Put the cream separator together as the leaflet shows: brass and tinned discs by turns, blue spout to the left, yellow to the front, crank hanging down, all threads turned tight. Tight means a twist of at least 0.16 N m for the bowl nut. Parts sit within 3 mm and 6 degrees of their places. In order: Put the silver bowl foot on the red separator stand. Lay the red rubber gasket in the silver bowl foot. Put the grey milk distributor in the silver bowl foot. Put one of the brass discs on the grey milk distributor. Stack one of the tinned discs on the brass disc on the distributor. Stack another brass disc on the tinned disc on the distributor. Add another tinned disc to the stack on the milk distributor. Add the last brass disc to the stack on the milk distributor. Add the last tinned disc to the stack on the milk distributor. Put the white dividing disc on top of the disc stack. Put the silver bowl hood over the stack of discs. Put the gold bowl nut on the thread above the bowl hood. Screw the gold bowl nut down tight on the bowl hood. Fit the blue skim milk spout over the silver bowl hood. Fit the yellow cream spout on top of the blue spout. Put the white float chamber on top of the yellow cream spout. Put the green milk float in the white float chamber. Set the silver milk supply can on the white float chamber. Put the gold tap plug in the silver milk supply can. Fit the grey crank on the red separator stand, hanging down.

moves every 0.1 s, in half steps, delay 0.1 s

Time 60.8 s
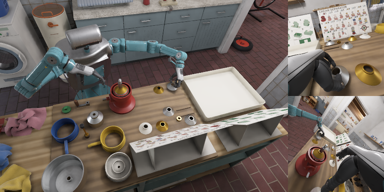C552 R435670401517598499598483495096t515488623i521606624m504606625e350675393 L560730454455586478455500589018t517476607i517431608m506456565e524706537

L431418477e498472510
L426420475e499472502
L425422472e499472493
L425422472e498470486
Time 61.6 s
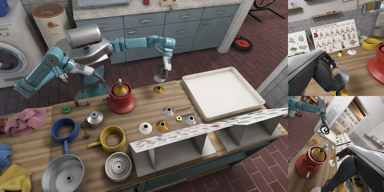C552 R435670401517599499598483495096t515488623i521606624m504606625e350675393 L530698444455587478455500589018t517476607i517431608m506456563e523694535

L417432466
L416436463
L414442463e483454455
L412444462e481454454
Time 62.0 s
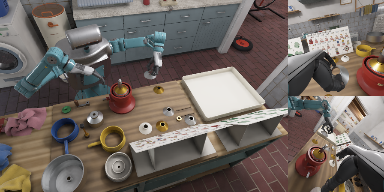C552 R435670401517598499598483495096t515488623i521606624m504606625e350675393 L512684436455587478455500589018t517476607i517431608m506456563e521686527

L408448460e474452451
L407458457
L406464457
L403472458
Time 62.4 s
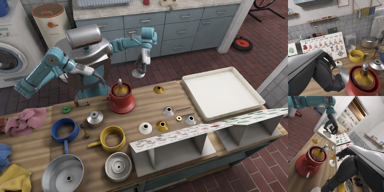C552 R435670401517599499598483495096t515488623i521606624m504606625e350675393 L493673428455587478455499589018t517476607i517431608m506456563e516677517

L403486458
L415504461
L435522470e483490475
L459542483e499506488
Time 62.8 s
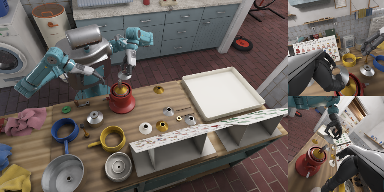C552 R435670401517598499598483495096t515488623i521606624m504606625e350675393 L474670419455587478455499589018t517476607i517431608m506456563e509671506

L483560494e514524502
L496564498
L503556499
L500536500
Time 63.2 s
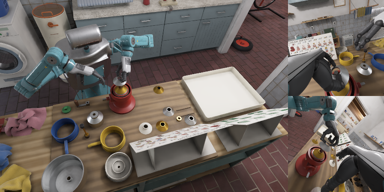C552 R435670401517598499598483495096t515488623i521606624m504606625e350675393 L468681417455587478455500589018t517476607i517431608m506456563e511675506

L499516502
hold
hold
L503500499
L501502498499498497500
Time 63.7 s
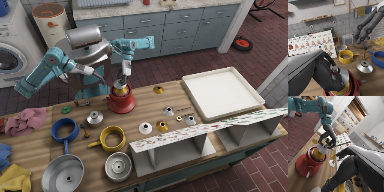C552 R435670401517598499598483495096t515488623i521606624m504606625e350675393 L468685417455586478455500589018t517476607i517431608m506456563e513677506

L501506498
L500508500
L500510500
L500510500
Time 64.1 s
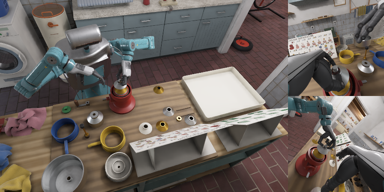C552 R435670401517598499598483495096t515488623i521606624m504606625e350675393 L469686416456587477454501589018t517476607i517431608m506456563e513678506

hold
hold
hold
L500520500
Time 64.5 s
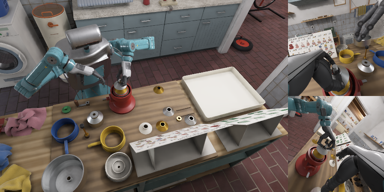C552 R435670401517598499598483495096t515488623i521606624m504606625e350675393 L469688416456587477455501589018t517476607i517431608m506456563e513678506

L500538500
L500544500
L500536500t500496499i501506498m500499500
L500522500t500499499i500502499
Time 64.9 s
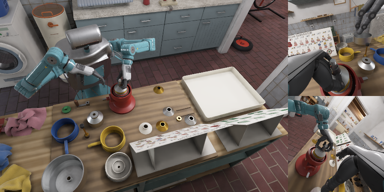C552 R435670401517598499598483495096t515488623i521606624m504606625e350675393 L468695416456587477454501589018t517476607i517431608m506456563e514681507

Lt500501500i500499500m500501500
Lt500502500i500498500m500501500
Lt500503500i500497500
Lt499505500i499494500m500500504
Lm500500506
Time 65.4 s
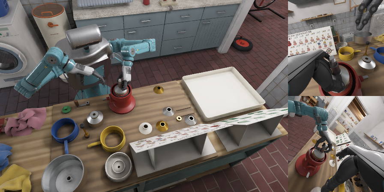C552 R435670401517598499598483495096t515488623i521606624m504606625e350675393 L469697416456587477454501589020t517478607i517429608m506456563e515683507

Lm500501507
Lm500500506
Lm500500505
Lm500500502
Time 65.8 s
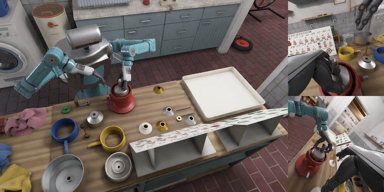C552 R435670401517598499598483495096t515488623i521606624m504606625e350675393 L469697416456587477454501589026t516482607i516425608m506457570e515683507

Lm500500503
hold
Lm500499503
L500490500
L498470499e493478501
L498446499
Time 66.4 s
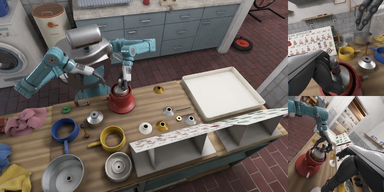C552 R435670401517598499598483495096t515488623i521606624m504606625e350675393 L469696416456587477454501589027t516482607i516425608m506456575e515683507

L498426499
L503424503
L512436508m500500499
L533458515
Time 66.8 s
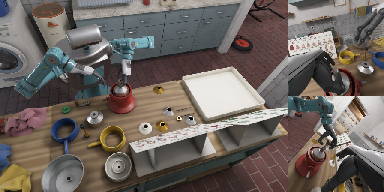C552 R435670401517598499598483495096t515488623i521606624m504606625e351675393 L468684416456587477455501589027t516482607i516425608m506456576e512676506

L558482527500498500500
L578508536
L587528540e533532557
L589542541e532536565
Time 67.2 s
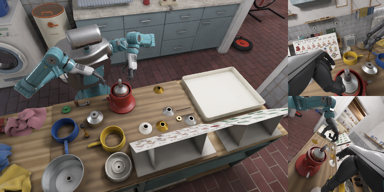C552 R435670401517598499598483495096t515488623i521606624m504606625e350675393 L479678422456587477454501589027t516482607i516425608m506456575e514677511

L586552542e530544564
L584558538
L580564537502502501500
L576566535
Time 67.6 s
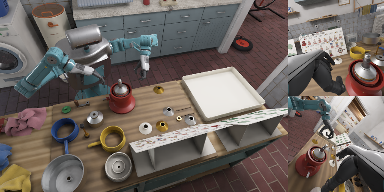C552 R435670401517598499598483495096t515488623i521606624m504606625e350675393 L498688430456587476454501589027t516482607i516425608m506456575e520685524

L574570536
L572572535
L572576535500500500500
L570576534
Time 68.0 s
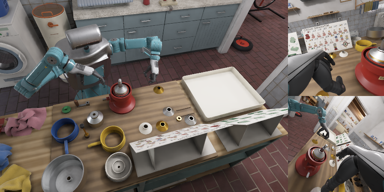C552 R435670401517598499598483495096t515488623i521606624m504606625e350675393 L513703438456587477455500589027t516482607i516425608m506456575e523695535

L567578535e499528546
L561574535
L554570531
L544560525
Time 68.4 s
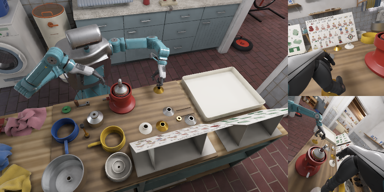C552 R435670401517598499598483495096t515488623i521606624m504606625e350675393 L527719445455587477455500589027t516482607i516425608m506456575e523702545

L531546519
L517528512
L506514505
hold
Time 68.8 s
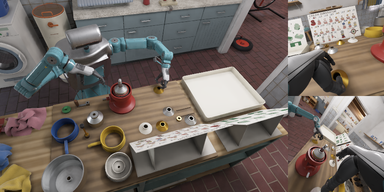C552 R435670401517598499598483495096t515488623i521606624m504606625e350675393 L534729449455587477455500589027t516482607i516425608m506456575e522706548

hold
hold
L501514498
L501530498501502503500
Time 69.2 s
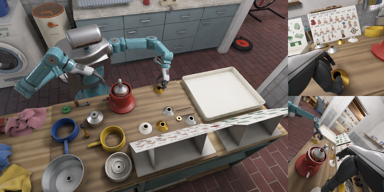C552 R435670401517598499598483495096t515488623i521606624m504606625e350675393 L534729449456587477455500589027t516482607i516425608m506456575e522706549

L500534500
L500526500500500500500
L500516500
hold
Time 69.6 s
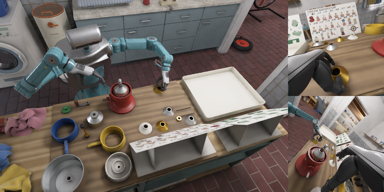C552 R435670401517598499598483495096t515488623i521606624m504606625e350675393 L534735449455586478455499589027t516482607i516425608m506456575e522707549

hold
Lt500497500i500503500
Lt501495500i501505500
Li501506500
Li501506500
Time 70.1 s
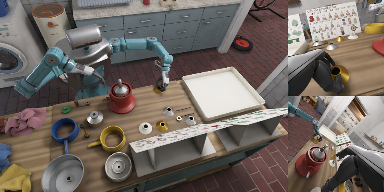C552 R435670401517598499598483495096t515488623i521606624m504606625e350675393 L534736449455586478455499589025t516481607i516426608m506456575e522708549

Li500505500
Lt500499500i500505500
Lt499501499i500501499
Lt500498499i501503498m500500498
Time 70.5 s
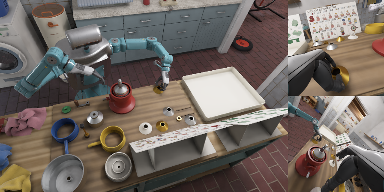C552 R435670401517598499598483495096t515488623i521606624m504606625e350675393 L534736449455586478455500589019t517478607i517433609m506456575e522708549

Lt500495498i501505497m500500497
Lm500500497
Lm500500497
Li501507497m500500497
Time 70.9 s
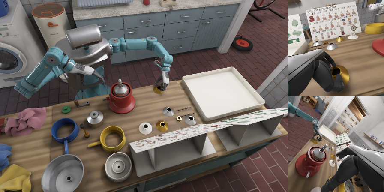C552 R435670401517598499598483495096t515488623i521606624m504606625e350675393 L534736449455586478455499589018t517477607i517432608m506456572e522708549

Lm500500497
Lm500500497
hold
Lm500500497
L498488499
L495466497m500500497
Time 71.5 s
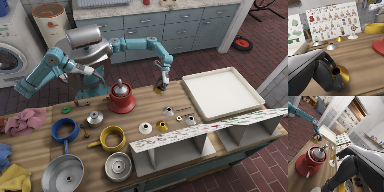C552 R435670401517598499598483495096t515488623i521606624m504606625e350675393 L534736449455586478455499589018t517477607i517432608m506456566e522708549

L484442491
L468424479e504472478
L454414470m500499498
L446410469
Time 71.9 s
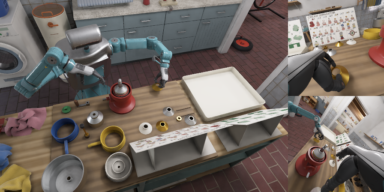C552 R435670401517598499598483495096t515488623i521606624m504606625e350675393 L530723446455586478455499589018t517477607i517432608m506456564e523704546

L443410467
L441410466
L437412464
L434412465e493452448
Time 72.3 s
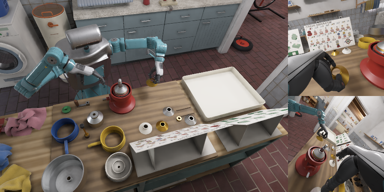C552 R435670401517598499598483495096t515488623i521606624m504606625e350675393 L518704439455586478455499589018t517477607i517432608m506455562e523697538

L434414465e488446448
L430418466e484444449
L426422464
L425424463
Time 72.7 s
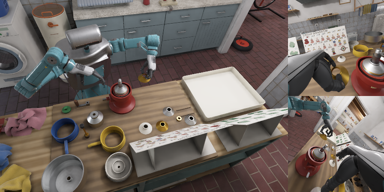C552 R435670401517599499598483495096t515488623i521606624m504606625e350675393 L503686432455586478455499589018t517477607i517432608m506455562e521687527

L420430463
L415438461
L408450460
L405464458
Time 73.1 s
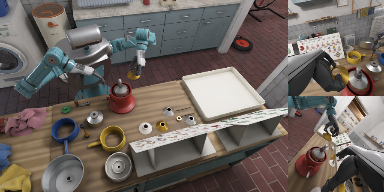C552 R435670401517598499598483495096t515488623i521606624m504606625e350675393 L489674425455587478455499589018t517477607i517432608m506455562e515676514

L413488464e467470461
L431516473
L457542483
L482562492
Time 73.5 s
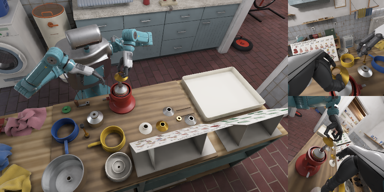C552 R435670401517598499598483495096t515488623i521606624m504606625e350675393 L470672417455587478455499589018t517477607i517432608m506455562e508670505

L496566498
L502556501
L500538500
L500518500
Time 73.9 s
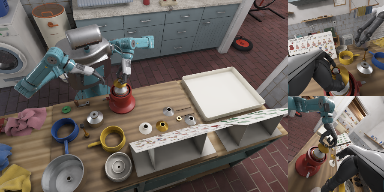C552 R435670401517598499598483495096t515488623i521606624m504606625e351675393 L468684417455586478455500589018t517477607i517432608m506455562e512676506

hold
hold
L500502500
L500508500499500497500
L500512500
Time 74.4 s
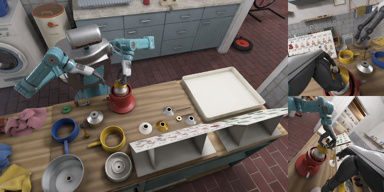C552 R435670401517598499598483495096t515488623i521606624m504606625e350675393 L468686417455586478455500589018t517477607i517432608m506455562e512677506

L500512500500500500500
hold
hold
hold
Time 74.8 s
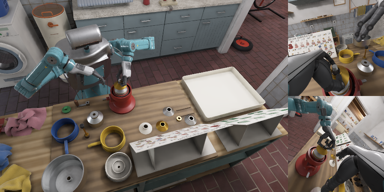C552 R435670401517598499598483495096t515488623i521606624m504606625e350675393 L468688416455587477455500589018t517477607i517432608m506455562e513679506

L500516500
L500532500e508510510
L500536500
L500528500t499497498i501505498
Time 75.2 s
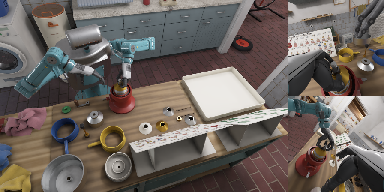C552 R435670401517598499598483495096t515488623i521606624m504606625e350675393 L468692416455587478455500589018t517477607i517432608m506455562e514680507

L500518500t499499499i500502499
Lt500501500i500499500
Lt500502500i500499500
Lt500503500i500498500
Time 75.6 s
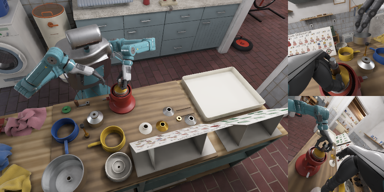C552 R435670401517598499598483495096t515488623i521606624m504606625e350675393 L468695417455587477455500589019t517477607i517431608m506455562e515681508

Lt499505500i499494500m500501503
Li499494500m500502507
Lt499502500m500502508
Lm500501507
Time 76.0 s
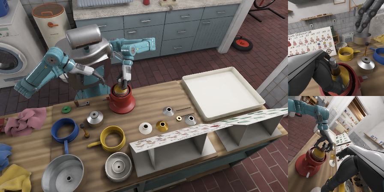C552 R435670401517598499598483495096t515488623i521606624m504606625e350675393 L468695417455587478455500589026t516482607i516425608m506457567e515681508

Lm500499505
Lm500500503
Lm500499503
hold
Lm500499502
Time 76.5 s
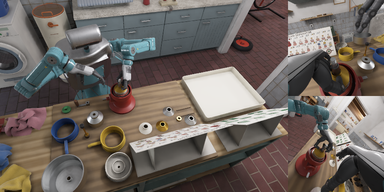C552 R435670401517598499598483495096t515488623i521606624m504606625e350675393 L468695417455587477455500589026t516482607i516425608m506457574e515681508

L500490500
L500470500m500500502
L498446499m500500501
L498426499
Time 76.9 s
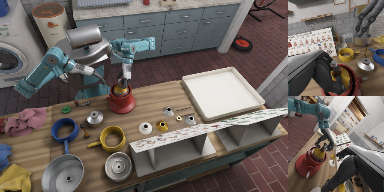C552 R435670401517598499598483495096t515488623i521606624m504606625e350675393 L469691417455587478455500589027t516482607i516425608m506456576e514680507

L503422503m500500499
L510434507
L529464513500502500500
L553498524500508500500m500500499e520512533
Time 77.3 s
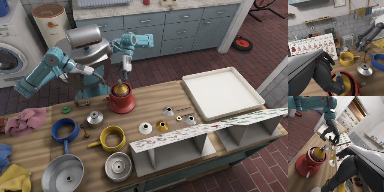C552 R435670401517598499598483495096t515488623i521606624m504606625e350675393 L470676418455587478455500589027t516482607i516425608m506456575e510674506

L567532531500512500500
L566562533500514500500
L556584530500516500500
L547596526500516500500
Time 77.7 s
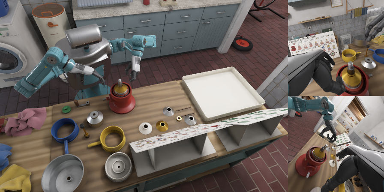C552 R435670401517598499598483495096t515488623i521606624m504606625e350674393 L483685424454587482463500593027t516482607i516425608m506456574e516680513

L538598526500516500500
L532600526500516500500e520558547
L528602526502516501500e515552544
L524604524502516501500e510552540
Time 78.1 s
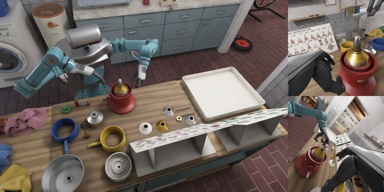C552 R435670401517598499598483495096t515488623i521606624m504606625e350675393 L490706430452587487474501597027t516482607i516425608m506456574e522694523

L520600523500514500500e507550536
L517592521500512500500e505542533
L515578516
L512556512
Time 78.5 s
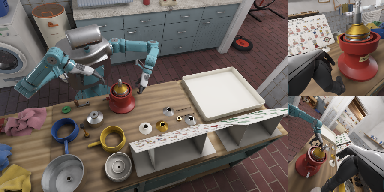C552 R435670401517598499598483495096t515488623i521606624m504606625e350675393 L495726434451587492484500599027t516482607i516425608m506456574e524704531

L509534509
L505514504
hold
hold
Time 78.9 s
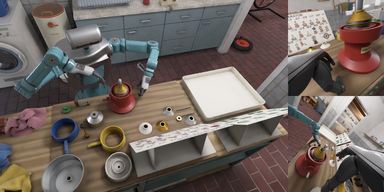C552 R435670401517598499598483495096t515488623i521606624m504606625e350675393 L496732436451587492484500599027t516482607i516425608m506456574e524707534

R500498500
R499492502e504498500 L498492499e497502497
R498480504498500499500e511496501 L497480501e494502495
R496468505e514486504 L499466502e491492496
R497458503e516478508 L499456502498500499500e489484495
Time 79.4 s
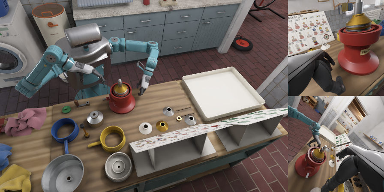C552 R435667402518598499598482495096t515488623i521606624m504606625e352674393 L496729436451587492484500599027t516482607i516425608m506456574e523708534

R499448502e521468512 L499448502e486480491
R499448502e516464514 L499448502e485474493
R499454502e509464515 L500454500e485468495
R500456500e507464514 L500456500e485466495
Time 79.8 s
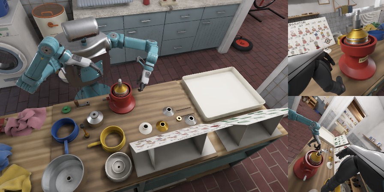C552 R434657402518598499598482495096t515488623i521606624m504606625e355668396 L496719436451587491484501599027t516482607i516425608m506456574e521703533

R500456500e506462516 L500456500e485466495
R500456500e504462515 L500456500e485466495
R500460500e502464514 L500460500e484464497
R501456498e504460515 L500458500e484462497
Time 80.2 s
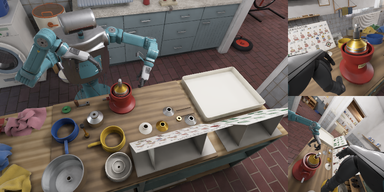C552 R434647402518598499598482495096t515488623i521606624m504606625e356660399 L496709436451587491484501599027t516482607i516425608m506456574e517696532

R502456501e504458515 L500456500e485462495
R502456501e504460515 L500456500e485464495
R501456498e506462516 L501456498e485464493
R501460498e507464514 L501460498e485466493
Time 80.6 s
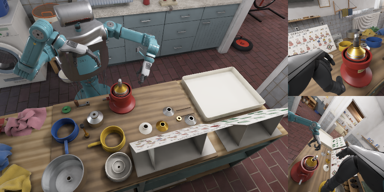C552 R434637402518598499598482495096t515488623i521606624m504606625e357651402 L496699436451587491484501599027t516482607i516425608m506456574e514688531

R501464498e505466513 L500464500e485468495
R501462498e507464514 L500462500e483466494
R501460498e509462515 L501460498e482464492
R502464496e507466514 L501466498502500501500e482468492
